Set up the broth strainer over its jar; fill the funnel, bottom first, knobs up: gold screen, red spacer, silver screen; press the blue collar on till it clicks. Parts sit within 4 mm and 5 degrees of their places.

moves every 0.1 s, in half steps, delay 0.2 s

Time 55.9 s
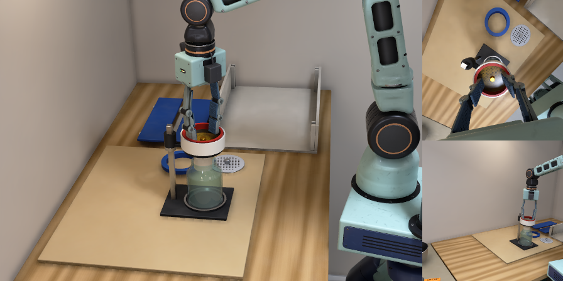C530 R486682580500600500577500564058e570586567

R500512500
R500510500
R500508500
R500500500
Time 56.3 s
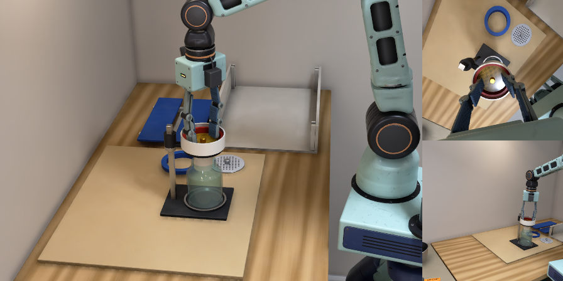C530 R486685580500600500577500564058e569586568

hold
hold
hold
hold
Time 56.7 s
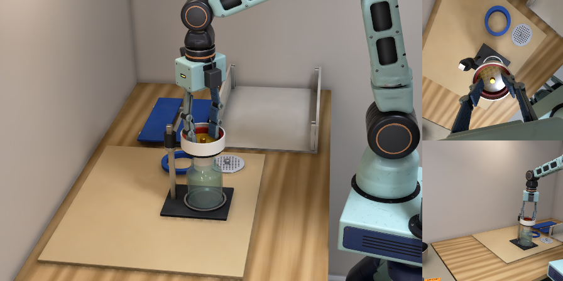C530 R486685580500600500577500564058e569586568

hold
R500500500500500500490
R500500500500500500490
R500500500500500500490
R500500500500500500485
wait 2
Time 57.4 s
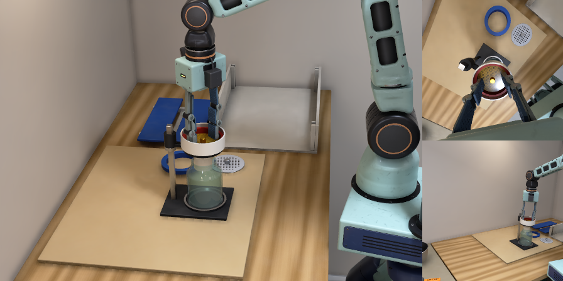C530 R486685580500600500577500564050e569586568

hold
R500490500
R500478500
R502458503
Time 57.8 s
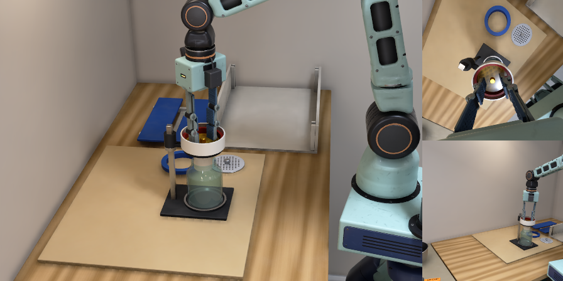C530 R486685580500600500577500564038e569586568

R505442509500500500496
R512440536
R522454564
R527480585
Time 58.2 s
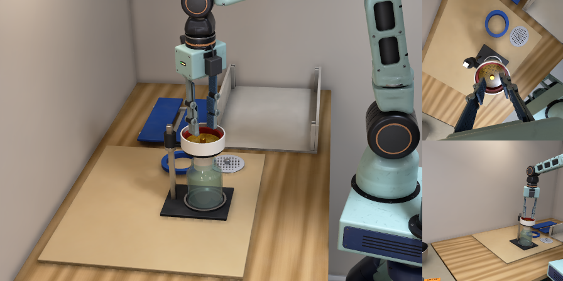C530 R487676581499600500577500564038e572586567

R531506592
R532532591
R529550586
R524566577
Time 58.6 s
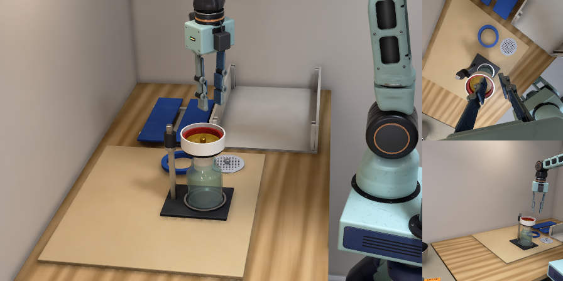C530 R492671598500600499577501564034e575586569

R522578569
R518586557503500500500
R515590549
R512592539
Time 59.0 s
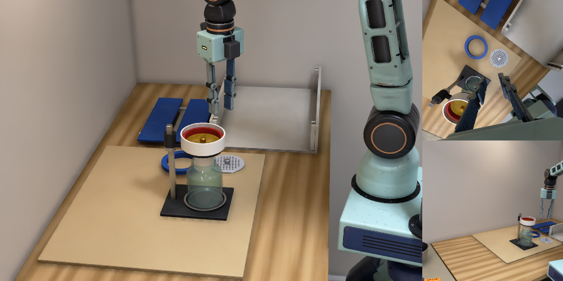C530 R498685615500600499577501564034e570587573

R510590530
R506578521
R504560512
R503540508
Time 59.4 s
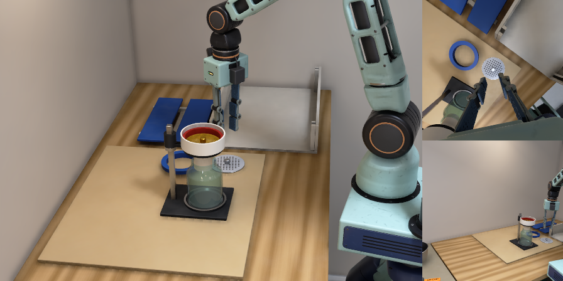C530 R501705624500600499577500564034e562589579

R501524504
R500512503
hold
hold
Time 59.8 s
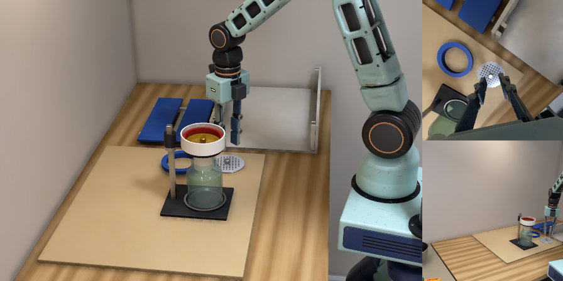C530 R501715626500600500577500564034e557591582

hold
R499506498
R499516496
R497528492
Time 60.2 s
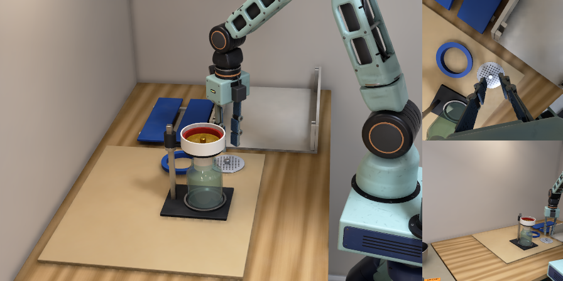C530 R501715626500600500577500564034e557592582

R494536489
R495536494
R499530498
R500520500
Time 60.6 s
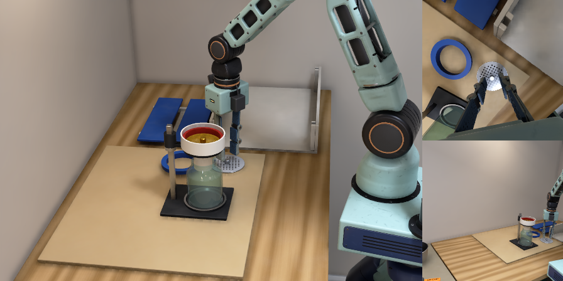C530 R501722624500600500577500564034e554593583

R500512500
hold
hold
R500502500500502500473
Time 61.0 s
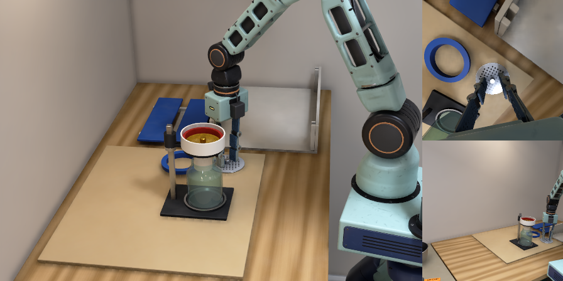C530 R500725624500600500577500564034e551594584

hold
hold
hold
hold
hold
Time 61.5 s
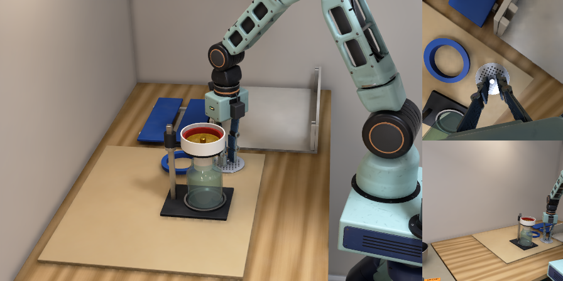C530 R500726624500600500577500563015e551595584

hold
hold
R500488500
R500474500
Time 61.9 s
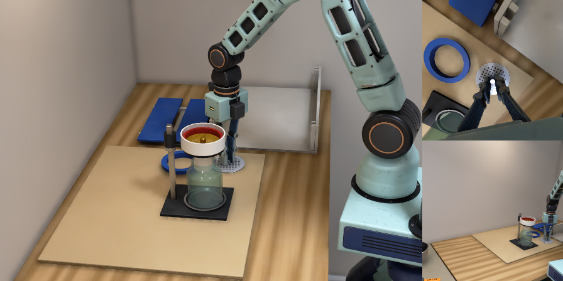C530 R500726624500600500577500563013e551595584

R502452499
R500432497
R498412494
R496400488
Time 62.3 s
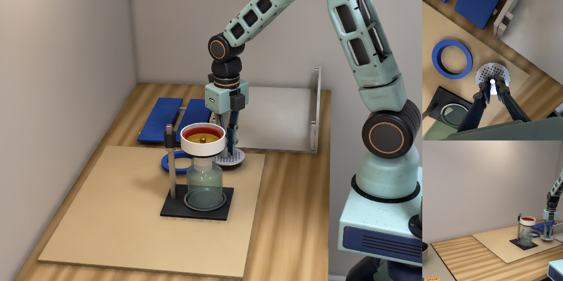C530 R501718624499600500577500563013e554593582

R494398482499498498500
R492398476
R490404467
R486408455
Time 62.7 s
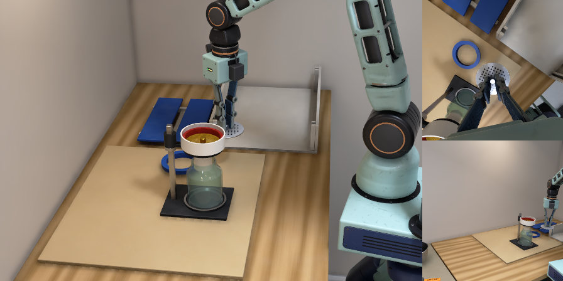C530 R499696621500600500577500564013e564588577

R480416442
R478428431
R472446421
R470464412
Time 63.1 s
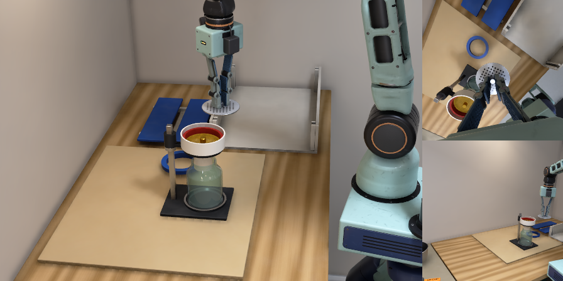C530 R496677610500600501577500564013e572586572

R469484408
R471500414
R475514428
R480520445
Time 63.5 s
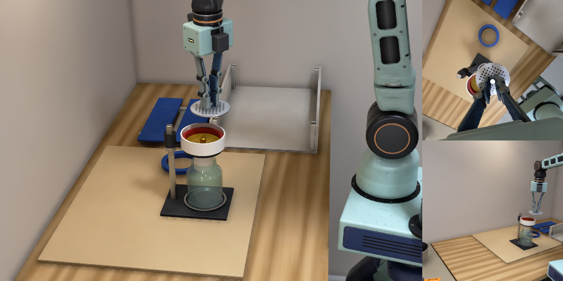C530 R490670591500600501577499564013e574586568

R489518466
R495514484
R498508494
hold
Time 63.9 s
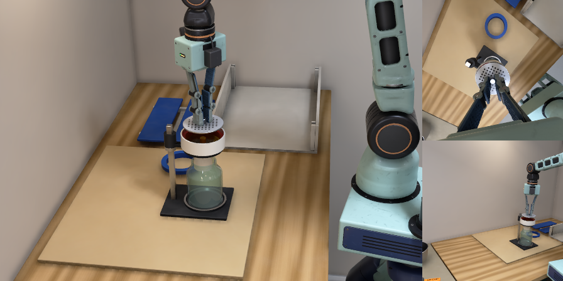C530 R486674581500600501577500564013e572586567

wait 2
R500502500
R500506500
R500510500
R502510499
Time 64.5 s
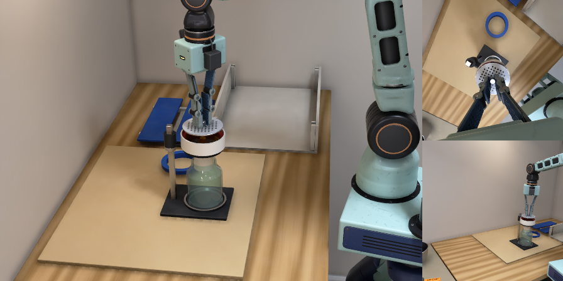C530 R486675580500600500577500564013e572586567

R502510499
R499510498
R499512498
R500512500
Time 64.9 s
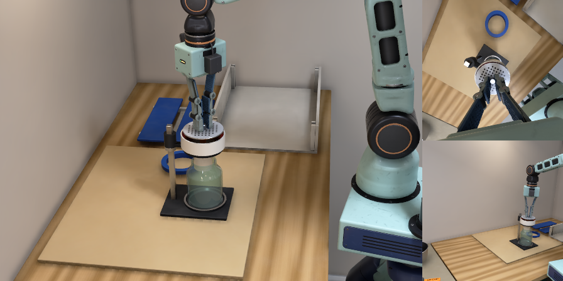C530 R486677580500600500577500564013e572586567

R500510500
R500510500
R500510500
R500510500
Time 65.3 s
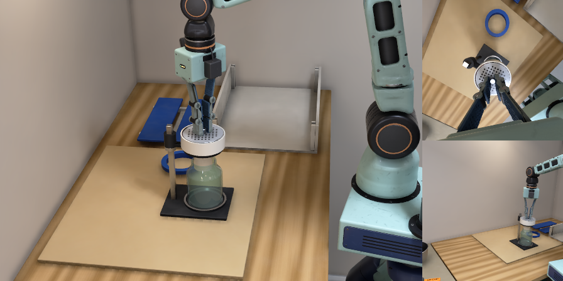C530 R486679580500600500577500564013e571586567

R500508500
R500500500
hold
hold
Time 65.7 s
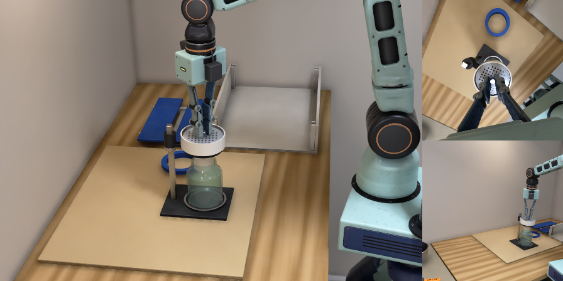C530 R486681580499600500577500564013e571586567

hold
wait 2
R500500500500500500515
hold
hold
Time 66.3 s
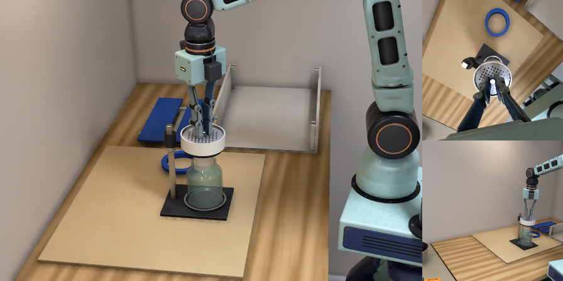C530 R486681580500600500577500564013e571586567

hold
hold
R500492500
R498478501
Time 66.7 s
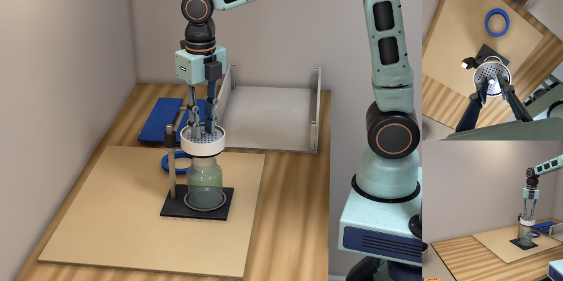C530 R486681580500600500577500564028e571586567

R497458510
R494448522500500500540
R485458549500500500540
R476480577499500498540
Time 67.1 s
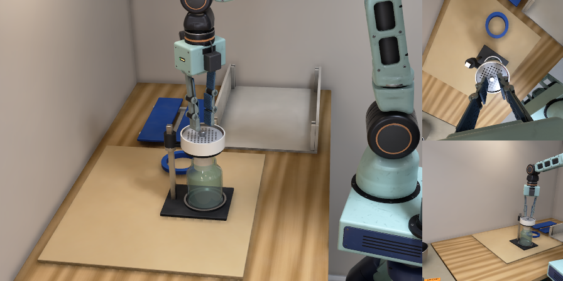C530 R486674581499600500577500564028e572586567

R472508592499500498540
R474530594500500500540
R473550586503500500540
R475564580503500500540
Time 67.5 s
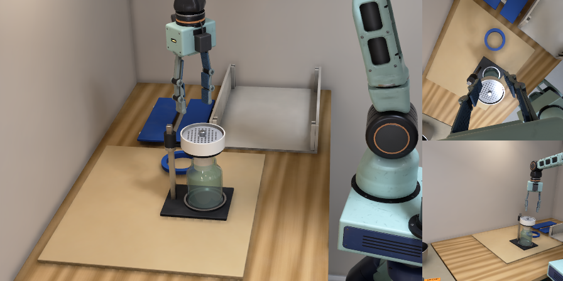C530 R481672598500600499577500564069e565588571

R478574570501500502536
R481582560
R483588551
R486594544
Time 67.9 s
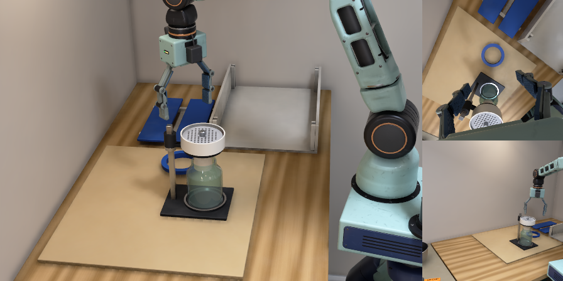C530 R475686615500600499577500564125e553592578

R490592536
R494588528
R495574519
R496558511
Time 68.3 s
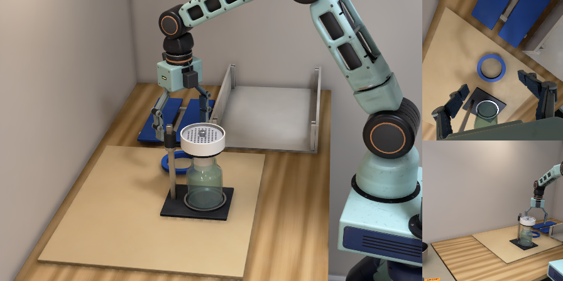C530 R473707623500600499577500564126e543598584

R498540507
R500524503
R501510502
R500502500
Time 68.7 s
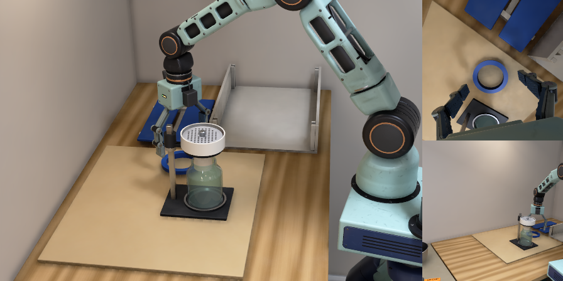C530 R472718626500600499577500564126e538603588

hold
hold
R498512497
R497524492
R495534491
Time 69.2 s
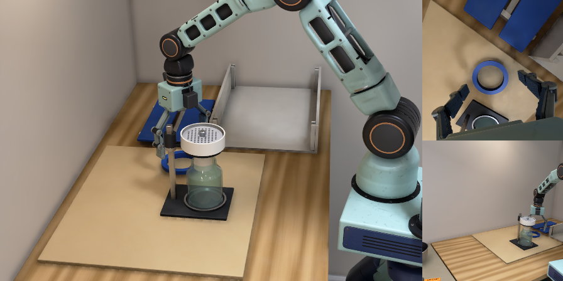C530 R472719626500600500577500564126e537603588

R495536491
R498532494
R499520498
R500508500
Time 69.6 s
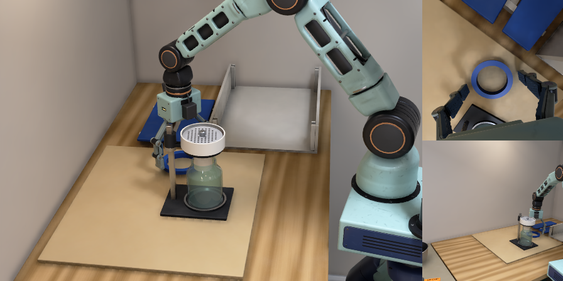C530 R471726624500600500577500564126e535605588

hold
hold
R500500500502502499464
hold
